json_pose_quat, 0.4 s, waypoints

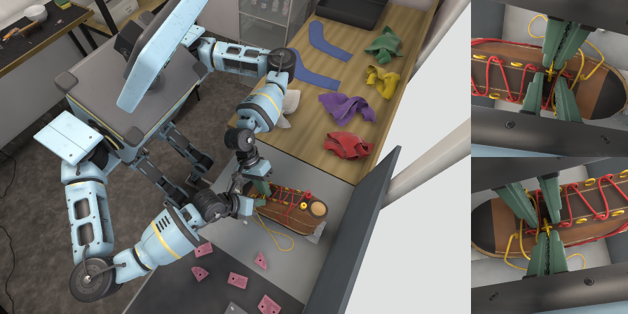R 555 -53 113, 46 60 -65, 81 1 59, 3. L 550 -18 118, 58 -21 -79, -81 -1 -59, 18. Base. Camera 652 -301 876, -29 40 -87, 84 54 -4
{"right": {"position": [0.555, -0.053, 0.113], "rotation": [0.008, -0.565, -0.711, -0.419], "gripper": 0.003}, "left": {"position": [0.550, -0.018, 0.118], "rotation": [0.147, -0.648, 0.690, -0.288], "gripper": 0.018}, "base": [0.000, 0.000, 0.000]}

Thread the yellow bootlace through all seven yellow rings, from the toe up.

{"right": {"position": [0.555, -0.053, 0.112], "rotation": [0.011, -0.565, -0.711, -0.419], "gripper": 0.000}, "left": {"position": [0.550, -0.017, 0.118], "rotation": [0.141, -0.646, 0.692, -0.290], "gripper": 0.000}, "base": [-0.001, 0.000, 0.000]}
